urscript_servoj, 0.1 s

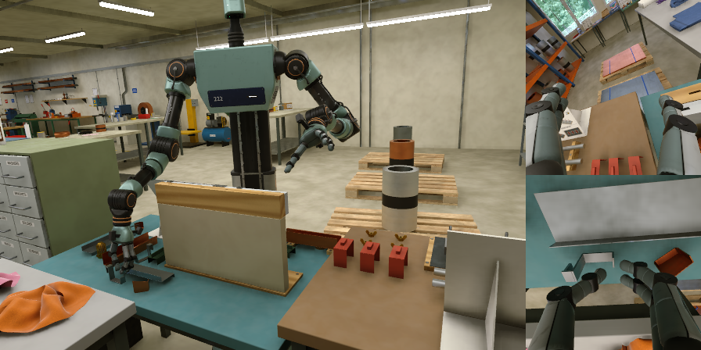R joints 14 12 58 9 -61 -74, 513 -360 58, 19 -7 -98, 36 93 0, 18, tips 0 -18 145, 12 17 147, -12 17 147. L joints -15 36 130 17 -42 76, 536 287 426, 91 -14 -39, -34 -79 -52, 126, tips 0 75 145, 12 -74 147, -12 -74 147. Torso joints 878. Base. Camera 1520 326 614, -96 -17 -23, -15 99 -6
servoj([0.2505, 0.2065, 1.0052, 0.1535, -1.0660, -1.2997]) # right
rq_move(218) # right
set_thumb([0.000, -0.018, 0.145]) # right
set_index([0.012, 0.017, 0.147]) # right
set_middle([-0.012, 0.017, 0.147]) # right
servoj([-0.2685, 0.6205, 2.2643, 0.2892, -0.7408, 1.3271]) # left
rq_move(0) # left
set_thumb([0.000, 0.075, 0.145]) # left
set_index([0.012, -0.074, 0.147]) # left
set_middle([-0.012, -0.074, 0.147]) # left
set_torso([0.878])
set_base([0.000, 0.000, 0.0000])

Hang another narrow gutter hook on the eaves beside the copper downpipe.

servoj([0.2881, 0.1954, 0.8817, 0.1469, -0.9784, -1.3137]) # right
rq_move(236) # right
set_thumb([0.000, -0.014, 0.144]) # right
set_index([0.012, 0.014, 0.146]) # right
set_middle([-0.012, 0.014, 0.146]) # right
servoj([-0.2694, 0.6211, 2.2651, 0.2883, -0.7402, 1.3284]) # left
set_base([0.000, 0.000, -0.0002])
